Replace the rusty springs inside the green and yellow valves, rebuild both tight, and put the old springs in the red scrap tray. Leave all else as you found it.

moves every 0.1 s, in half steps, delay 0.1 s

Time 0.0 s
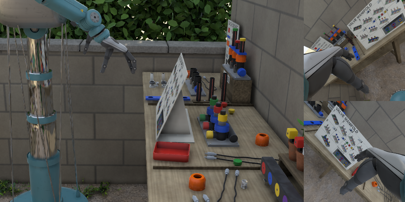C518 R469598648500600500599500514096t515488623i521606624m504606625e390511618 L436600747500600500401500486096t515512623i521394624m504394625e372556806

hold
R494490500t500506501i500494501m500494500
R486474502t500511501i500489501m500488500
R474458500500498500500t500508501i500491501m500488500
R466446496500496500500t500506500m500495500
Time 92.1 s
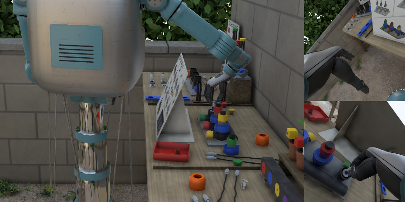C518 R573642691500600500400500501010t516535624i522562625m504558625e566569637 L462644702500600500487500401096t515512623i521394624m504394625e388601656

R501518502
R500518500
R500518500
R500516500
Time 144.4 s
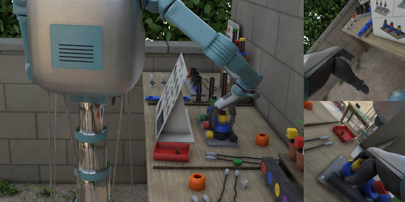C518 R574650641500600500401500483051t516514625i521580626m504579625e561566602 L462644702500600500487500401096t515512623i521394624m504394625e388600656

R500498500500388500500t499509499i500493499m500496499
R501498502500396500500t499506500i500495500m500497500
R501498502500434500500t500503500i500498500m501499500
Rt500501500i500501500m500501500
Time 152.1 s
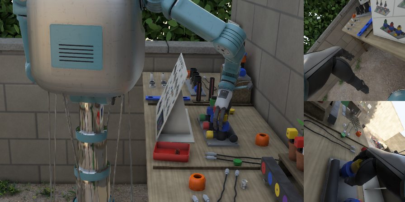C518 R574649641500600500453500412052t515513625i522581626m504580625e569560611 L462644702500600500487500401096t515512623i521394624m504394625e388600656

Rt500498500i500502500m500502500
Rt500497500i500503500m500503500
Rt500496500i500504500m500504500
Ri500502500m500504500
R500500500500518500500t500499500
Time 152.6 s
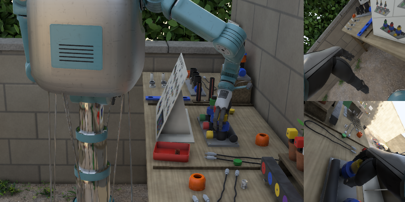C518 R574649641500600500454500411060t516509625i522585626m504583625e569560611 L462644702500600500487500401096t515512623i521394624m504394625e388600656

R500500500500560500500t499500500
R500500500500596500500
R500500500500610500500
R499500498500610500500
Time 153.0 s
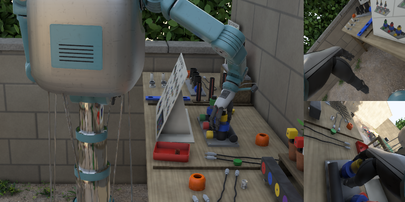C518 R574649641500600500423500436063t515507625i522586626m504586625e567562608 L462644702500600500487500401096t515512623i521394624m504394625e388600656

R500500500500610500500
R502500499500612500500
R500502500500612500500
R499502498500610500500
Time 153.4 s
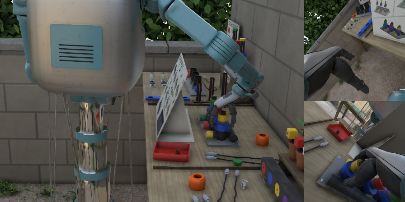C518 R574649641500600500401500514063t515507625i522586626m504586625e559565597 L462644702500600500487500401096t515512623i521394624m504394625e388600656

R499500498500610500500
R500500500500610500500
R500500500500612500500
R500500500500612500500t500504500i499496500m500495500
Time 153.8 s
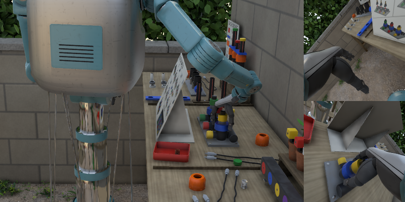C518 R574650641500600500443500582063t515507625i522586626m504586625e543569583 L462644702500600500487500401096t515512623i521394624m504394625e388600656

R498500501500610500500i499495500
R499500502502594499500t500504500m500495500e411516477
R499498502502552499500t500504500i500501500m500496500e441520496
R499500502500498500500t500504500i500501500
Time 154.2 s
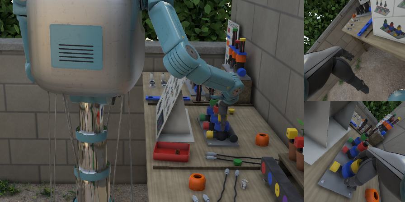C518 R574649641500600500518500598056t515511625i521582626m504582626e523572575 L462644702500600500487500401096t515512623i521394624m504394625e388601656

R500502500500440500500t501513499i500491499m500496499e551492511
R500502500500402500500t502531493i500479496m501490497
R501500502500390500500t503546485i499469493m501483496
R501500502500386500500t502543486i499472493m501484496
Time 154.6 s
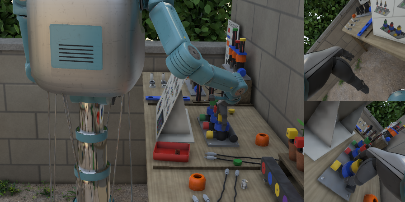C518 R574649641500600500486500599052t516513625i521581625m504580625e530571577 L462644702500600500487500401096t515512623i521394624m504394625e388601656

R501500502500386500500t502540488i499473494m501483496
R501500502500386500500t501533491i499477496m501487497
R499500502499386502500t500526494i499483497m500489498
R501500502498386501500t499518497i499488499m500492499
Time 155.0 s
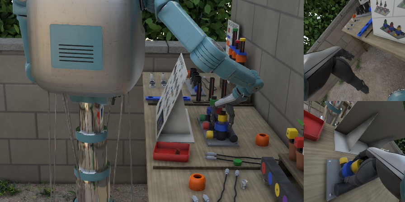C518 R574649641501600501418500557051t517514625i522580625m504579625e550568589 L462644702500600500487500401096t515512623i521394624m504394625e388601656

R501498502500386500500t498513498i499493499m500495499
R501498502500386500500t498509499i499495499m501496499e557472563
R501500502498386501500t497507500i500496500
R501500502498386501500t497509500i500495500
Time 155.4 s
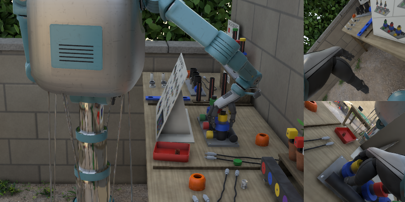C518 R574649641500600501403500477052t516512624i521580625m504579625e563564602 L462644702500600500487500401096t515512623i521394624m504394625e388601656

R501498502500386500500t498515498i500491499m500494499
R500498500500404500500t499510499i499494500m500496500
R500500500500446500500t500501500i500499500m500499500
Rt500499500i500501500m500501500
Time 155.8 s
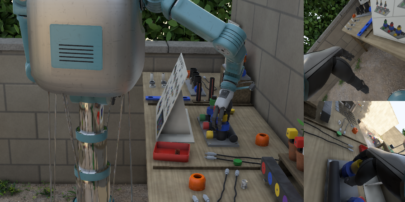C518 R574649641500600500447500415053t516513625i522580625m504580625e569559610 L462644702500600500487500401096t515512623i521394624m504394625e388601656

Rt500498500i500502500m500501500
R501500502500518500500t500498500i500502500m500502500
R501500502500560500500t500497500i500503500m500503500
R500500500500594500500t500496500i500504500m500504500
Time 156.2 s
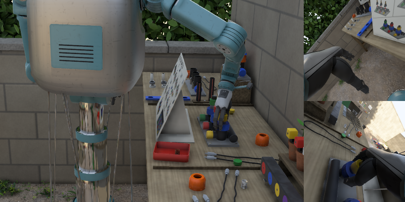C518 R574649641500600500450500414057t516510625i522583626m504582626e569559611 L462644702500600500487500401096t515512623i521394624m504394625e388601656

R499500498500608500500
R499500498500612500500t499499500
R500500500500612500500i499500500
R500500500500612500500
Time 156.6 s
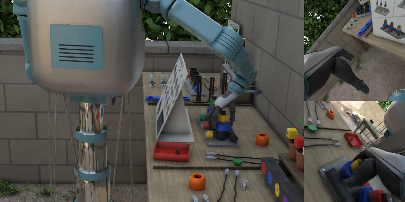C518 R574649641500600500404500472064t516507625i522586626m504585626e564563603 L462644702500600500487500401096t515512623i521394624m504394625e388601656

R499502498500612500500
R499502498500610500500
R500500500500610500500
R500500500500612500500
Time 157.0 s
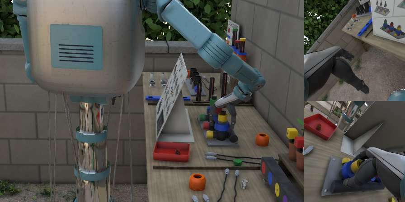C518 R574649641500600500410500544064t516507625i521586626m504585626e552566590 L462644702500600500487500401096t515512623i521394624m504394625e388601656

R500500500500612500500
R498500501500612500500t500504500i500496500m500495500
R498500501502610499500e394518463
R498500501501594498500t499504500i500496500m500495500e402526482
